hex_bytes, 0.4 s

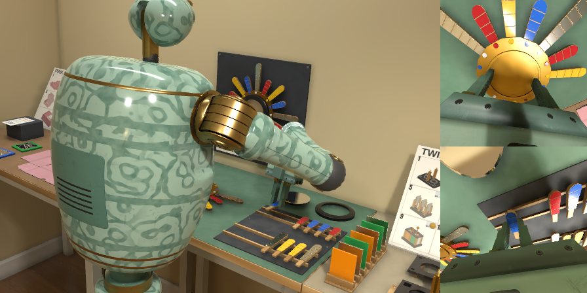R 207 618 1350, -18 97 -17, 71 1 -70, 19. L -51 639 1510, 0 100 1, -100 0 -4, 81. Base. Camera 667, 1 31 95, 100 -5 0

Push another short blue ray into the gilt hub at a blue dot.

83544C7D58F87F7B95FFF800800800800800800353800800800
